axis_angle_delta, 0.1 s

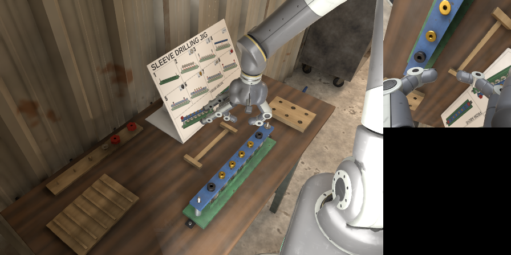R 391 -293 120, 0 -1 -100, 95 31 0, 34, tips 0 -30 158, 30 123 158, 0 27 160, -30 124 157. Base. Camera 217 410 816, 32 -62 -72, -88 -47 2

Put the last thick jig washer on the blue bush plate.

position: 3.9 2.7 -0.4; rotation: 0.00 0.00 1.00 9.0; gripper: 3.4; thumb: 0.0 0.0 0.0; index: 0.0 0.2 -0.2; middle: 0.0 0.0 0.0; ring: 0.0 0.0 0.0
base: 0.0 0.0 0.0
